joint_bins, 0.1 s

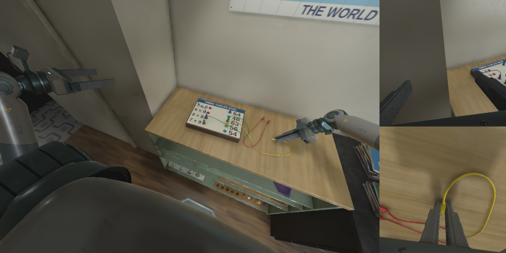R joints 78 39 -106 57 -53 63 -94, 698 -299 817, -6 48 -87, -99 -13 0, 11. L joints -19 44 70 130 -90 79 -10, 418 561 1174, 91 -22 -36, -22 -97 4, 128. Torso joints 755. Base. Camera 122 31 1472, 55 24 -80, 40 -92 0

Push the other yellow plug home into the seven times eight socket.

132 130 127 133 127 129 132 0 128 128 128 128 128 128 128 255 128 128 128 128
